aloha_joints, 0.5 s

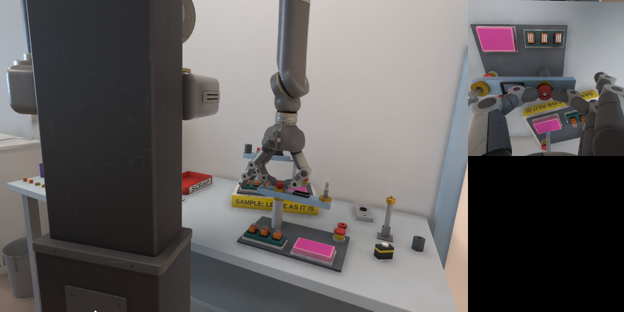R joints 53 38 6 138 -24 7 -101, 296 -240 135, 1 3 -100, 28 96 3, 20, tips 0 -25 158, 30 99 175, 0 19 159, -30 103 173. Torso joints 914. Base. Camera -499 -290 385, 95 22 -21, 23 -97 4
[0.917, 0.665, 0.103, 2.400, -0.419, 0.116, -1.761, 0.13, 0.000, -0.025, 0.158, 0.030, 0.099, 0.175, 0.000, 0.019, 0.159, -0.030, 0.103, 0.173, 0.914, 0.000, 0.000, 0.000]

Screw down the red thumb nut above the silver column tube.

[0.830, 0.660, 0.022, 2.414, 0.109, 0.064, -1.132, 0.04, 0.000, -0.019, 0.155, 0.030, 0.098, 0.175, 0.000, 0.012, 0.155, -0.030, 0.108, 0.170, 0.914, 0.000, 0.000, 0.000]
